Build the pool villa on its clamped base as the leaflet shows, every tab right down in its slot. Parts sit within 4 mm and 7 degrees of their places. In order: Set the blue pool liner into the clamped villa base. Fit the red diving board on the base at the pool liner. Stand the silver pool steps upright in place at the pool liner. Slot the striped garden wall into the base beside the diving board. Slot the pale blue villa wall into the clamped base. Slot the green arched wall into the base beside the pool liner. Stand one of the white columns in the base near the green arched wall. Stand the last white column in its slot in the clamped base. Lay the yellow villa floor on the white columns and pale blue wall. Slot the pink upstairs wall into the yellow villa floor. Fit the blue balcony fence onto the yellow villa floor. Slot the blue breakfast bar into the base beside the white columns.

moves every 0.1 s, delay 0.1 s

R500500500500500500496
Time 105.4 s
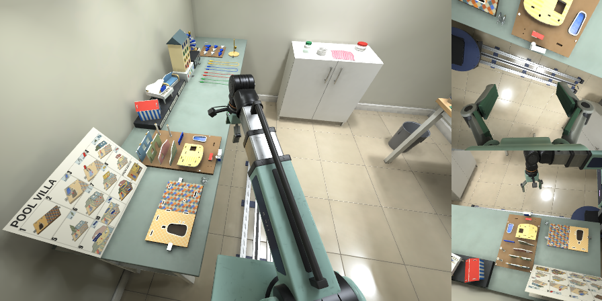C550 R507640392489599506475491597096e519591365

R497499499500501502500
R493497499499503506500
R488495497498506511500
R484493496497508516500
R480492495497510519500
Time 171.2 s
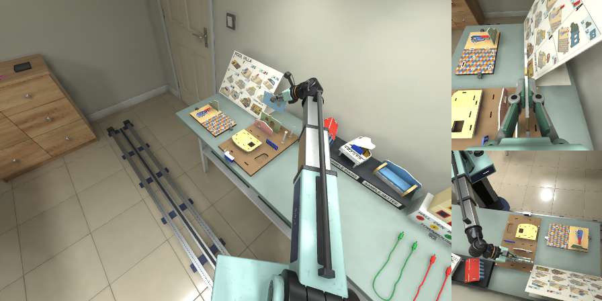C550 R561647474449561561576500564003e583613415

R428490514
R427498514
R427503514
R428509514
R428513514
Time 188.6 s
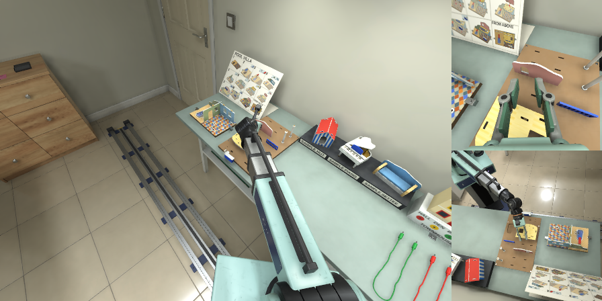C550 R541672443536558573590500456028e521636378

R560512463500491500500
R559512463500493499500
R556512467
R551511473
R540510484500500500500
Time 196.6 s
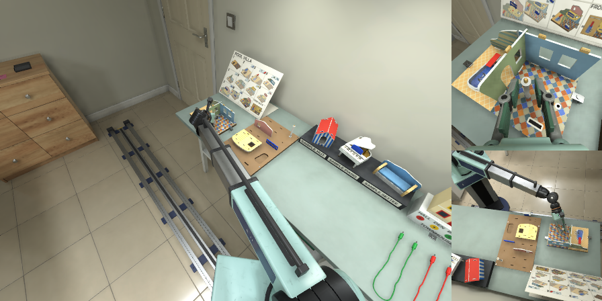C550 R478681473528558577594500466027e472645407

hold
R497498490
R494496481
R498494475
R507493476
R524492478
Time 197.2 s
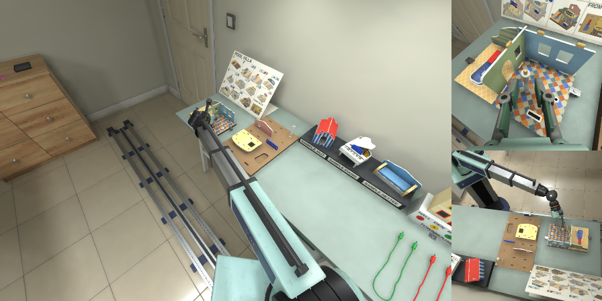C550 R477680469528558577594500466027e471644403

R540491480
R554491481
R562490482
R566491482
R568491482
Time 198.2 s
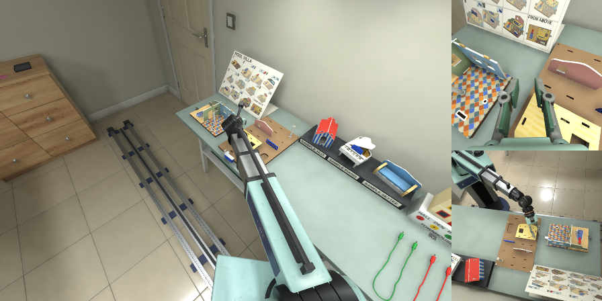C550 R520673453528558577594500466027e510637385

R568497479
R568499479
R568500479
R568502479
R568504479
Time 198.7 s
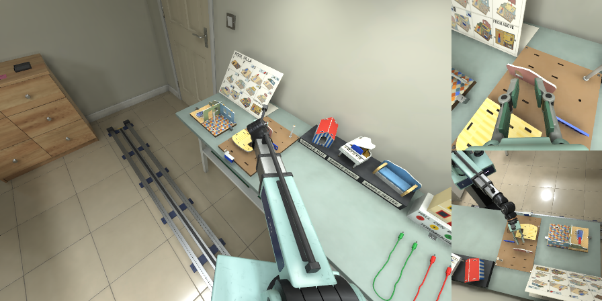C550 R548672445528558577594500466027e534636376

R568507479
R567510480
R563513484
R556514490
R543513499
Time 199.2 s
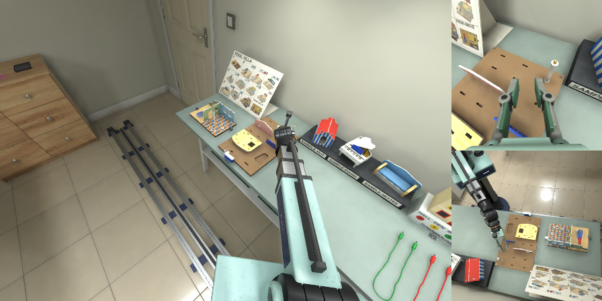C550 R576675436528558577594500466027e557639368

R529511506
R516507507
hold
hold
hold
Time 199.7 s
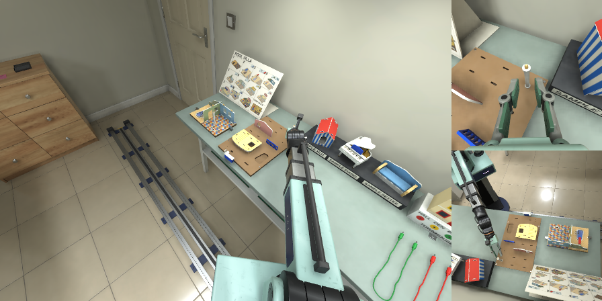C550 R588679437528558577594500466027e566642369

hold
R502501507
R504503514501500500500
R506504518
R506504517
R504502511
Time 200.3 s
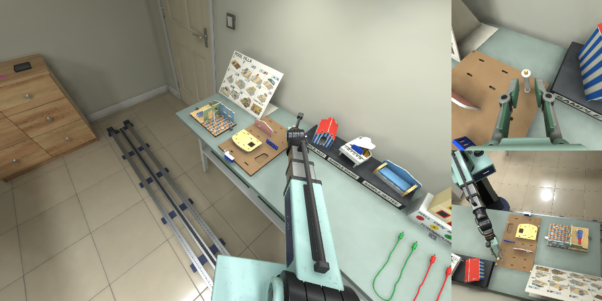C550 R589680441528557577594500466027e567643373

hold
R501500502
hold
hold
R500500500500500500472
hold
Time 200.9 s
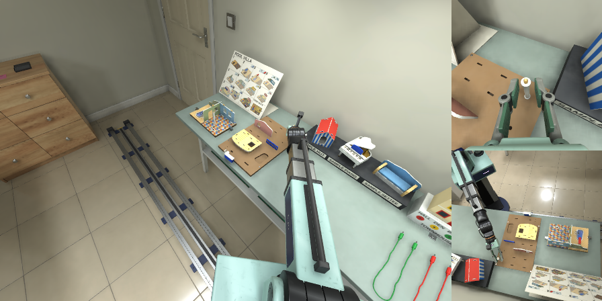C550 R590681444528557577594500466027e569644376

hold
hold
hold
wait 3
R500492500
R500483500
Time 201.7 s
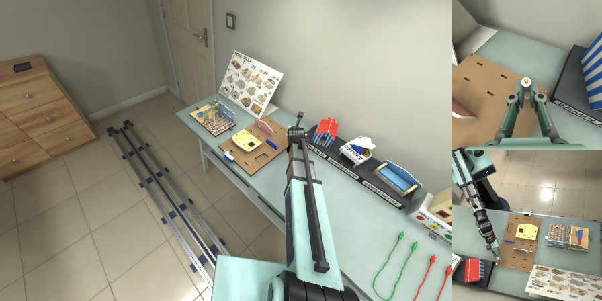C550 R590681443528557577594500466008e569644376

R499470500
R497461500
R487455503
R474455505
R457462508
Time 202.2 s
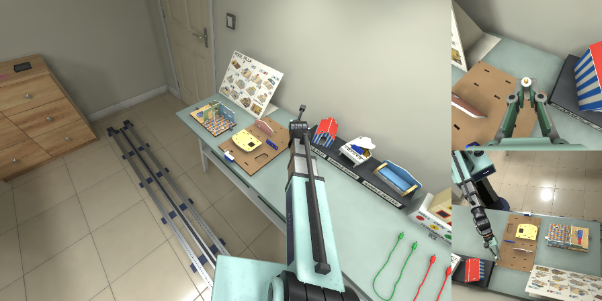C550 R589669444528557577594500466008e567634376

R443471511
R434482513
R429490514
R428497514
R427502513
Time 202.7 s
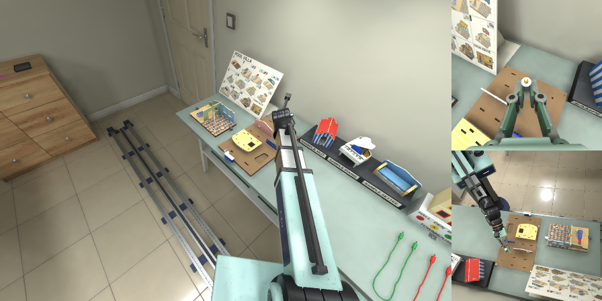C550 R567658448528557577594500466008e549625379

R427506513
R428510513
R428512514
R429515514
R429517513
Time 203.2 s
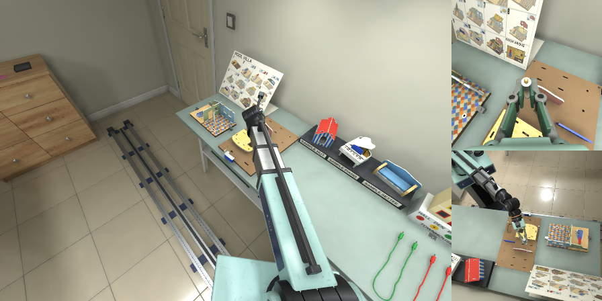C550 R537660454528557577594500466008e524627385

R429519513
R430520513
R431522513
R435525512
R441526510
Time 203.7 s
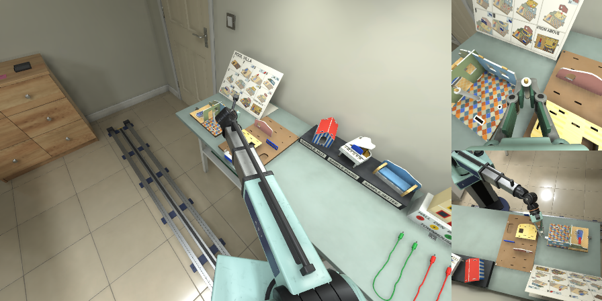C550 R508668459528557577594500466008e499633391

R456526508
R472524505
R486516503
hold
R498503500
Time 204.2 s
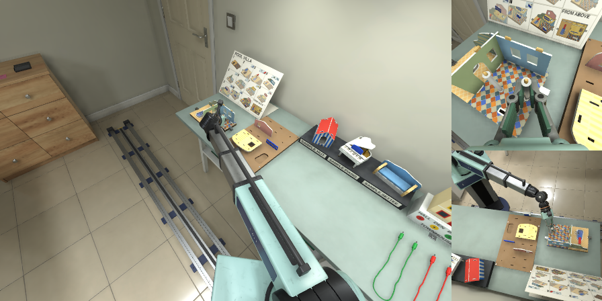C550 R492677462528557577594500466008e484642395

hold
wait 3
R500501500
R500502500
R500504500
R500505500
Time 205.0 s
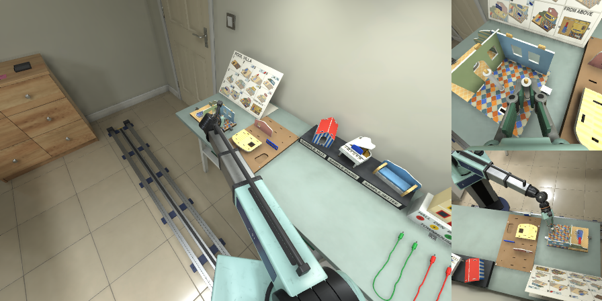C550 R491678462528557577594500466008e484642395

R500506500
R500506500
R500506500
hold
hold
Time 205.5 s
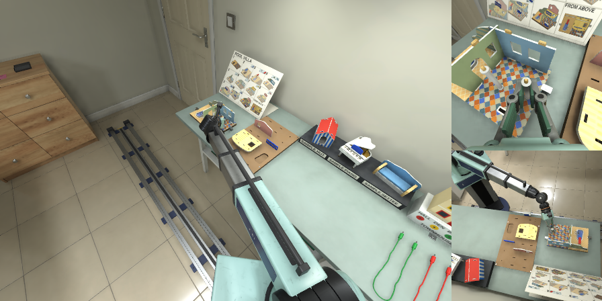C550 R491681462528557577594500466008e484644395

R500502500499500500519
hold
hold
hold
hold
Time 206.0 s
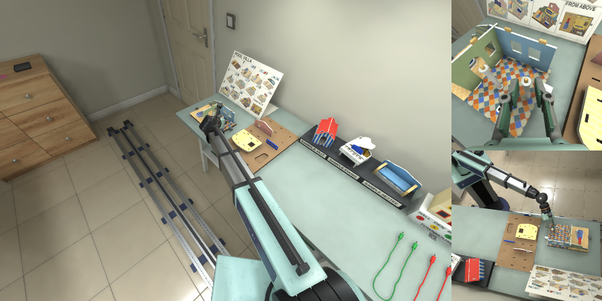C550 R491681462528557577594500466027e484645395

hold
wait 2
R496498490
R494496479
R499495470
R509496467500501500500
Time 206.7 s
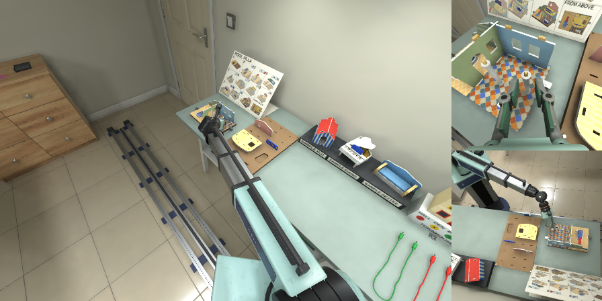C550 R490680458528557577594500466027e483644393

R525497464499504500500
R537499460499508501500
R545499458498514501500
R546500459498519502500
R543499463499523502500
